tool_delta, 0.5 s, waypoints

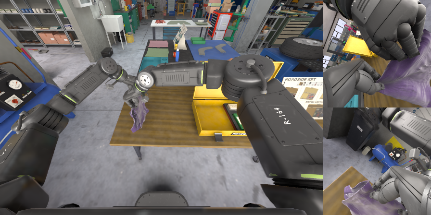R -143 399 369, 1 100 7, -100 0 9, 0, tips 13 27 105, 18 39 104, 2 40 106, -11 39 102, -23 40 92. L -142 400 481, -2 97 24, -100 0 -6, 1, tips 13 -28 105, 19 -41 105, 5 -42 107, -11 -38 102, -24 -40 92. Base. Head 0 48. Camera 1421, 0 74 67, 100 0 0

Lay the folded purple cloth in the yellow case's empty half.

R500500500500500500499t502521493i498491496m502494496r500500500l500500500 L500500500500500500499t501478491i498511495m500508496r500499500l500500500 B503464499
